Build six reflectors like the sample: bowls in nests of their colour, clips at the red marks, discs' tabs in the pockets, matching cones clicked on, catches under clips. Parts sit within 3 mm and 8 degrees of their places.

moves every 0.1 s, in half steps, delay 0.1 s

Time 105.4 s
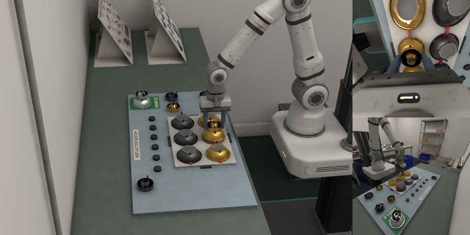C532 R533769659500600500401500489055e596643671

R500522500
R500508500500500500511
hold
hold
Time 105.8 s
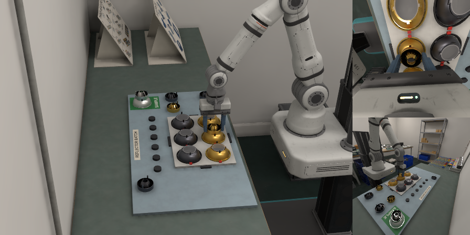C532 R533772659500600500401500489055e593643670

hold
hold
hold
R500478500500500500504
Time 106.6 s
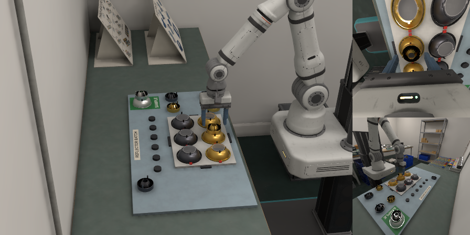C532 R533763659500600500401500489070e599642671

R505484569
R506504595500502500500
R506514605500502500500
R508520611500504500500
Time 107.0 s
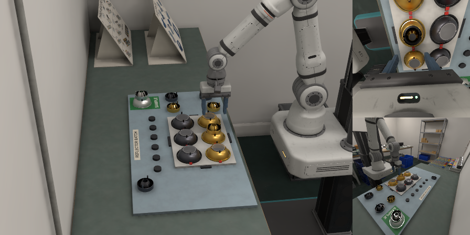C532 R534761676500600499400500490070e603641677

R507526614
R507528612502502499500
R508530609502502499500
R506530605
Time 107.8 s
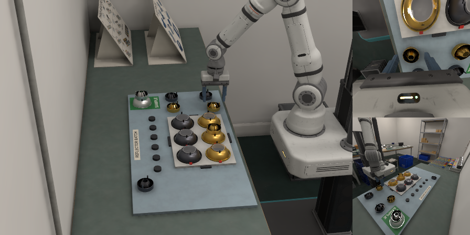C532 R536771714500600499400500494070e594644690

R501510513
R500504506
R501502502
hold
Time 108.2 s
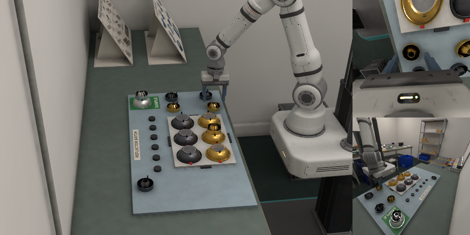C532 R536773716500600500400500493070e593645691

hold
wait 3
R500516500500504500500
R501532502
R501540502
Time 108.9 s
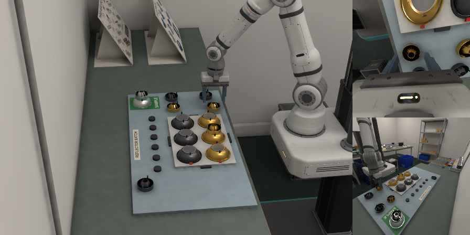C532 R536776716500600500400500495070e590646692

R500532500
R502520499500502500500
R500510500
R500502500500500500500
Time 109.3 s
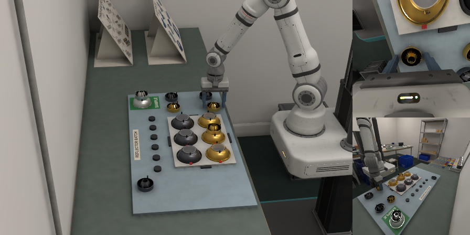C532 R537781716500600500400500496070e587647693

R500500500
hold
R500500500500500500482
hold
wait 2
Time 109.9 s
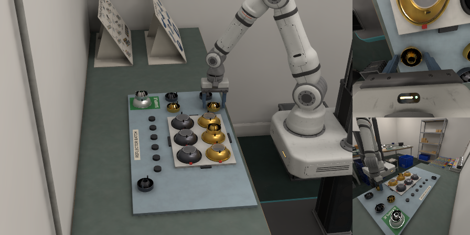C532 R536781716500600500400500496066e587647693

hold
hold
hold
hold
R498482496500500500490
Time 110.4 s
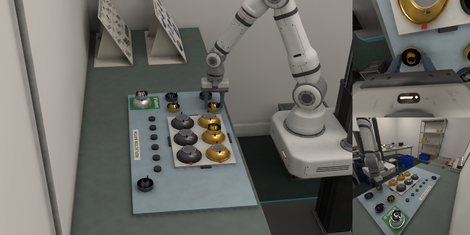C532 R536781716500600500400500496054e587647693

R497462488500498500500
R496442465500496500500
R493436440500496500500
R490444418500496500500
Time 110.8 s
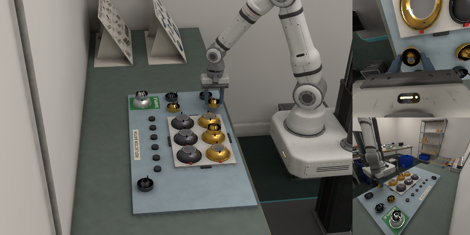C532 R536771709500600500400500494050e594644688

R488460408500496500500
R488480408499496498500
R488492418499496498500
R491504441498496501500
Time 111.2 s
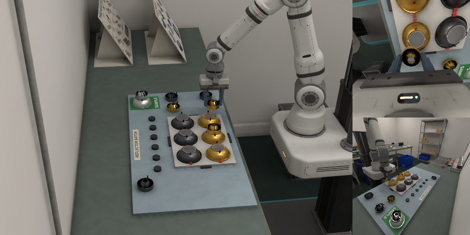C532 R534765691501600501400501491050e599642681

R493512462
R499514481
R499512492
hold
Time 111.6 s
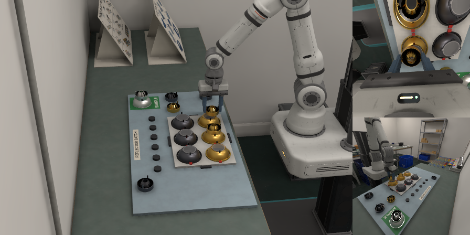C532 R533767686500600500401500490051e597642679

hold
hold
hold
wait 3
R500504500
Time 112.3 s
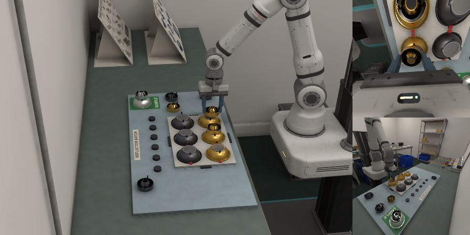C532 R533768686500600500401500490054e597642679

R499508498
R495506498
R488502498
R487500499
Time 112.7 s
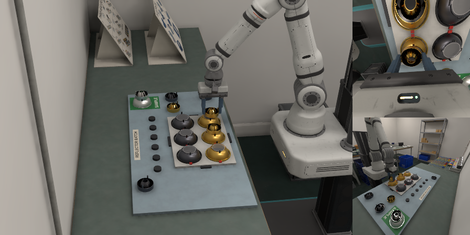C532 R532769686500600500401500490055e595643679

R489502500
hold
hold
R500504500
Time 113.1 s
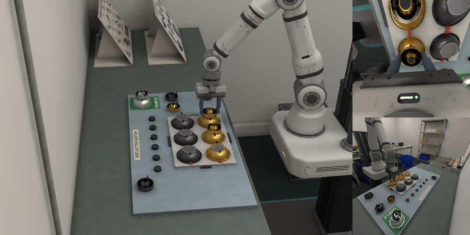C532 R530769686500600500401500490055e594643680

R500508500
R500514500
R500516500
R500522500
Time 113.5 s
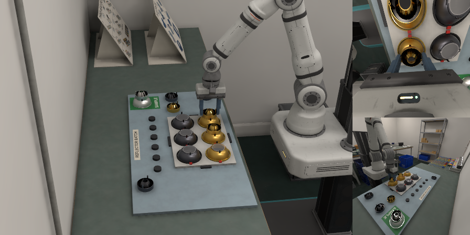C532 R530770686500600500401500490055e593643680

R500528500
hold
R500526500
hold
